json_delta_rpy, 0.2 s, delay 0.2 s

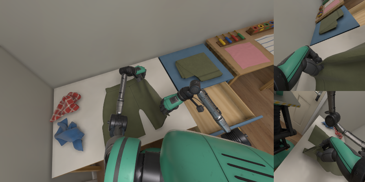R 339 44 984, -3 7 -100, -41 91 7, 0, tips 17 50 121, 20 68 124, 4 61 125, -13 61 121, -27 63 109. L 639 231 901, 9 -7 -99, -76 64 -12, 0, tips 16 -33 123, 21 -47 125, 4 -46 125, -12 -47 122, -27 -49 109. Base. Camera 40 123 1714, 50 14 -86, 13 -99 -9

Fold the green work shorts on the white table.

{"right": {"position": {"x": -0.5, "y": 1.1, "z": 0.5}}, "left": {"position": {"x": -0.5, "y": 0.1, "z": 0.3}}}
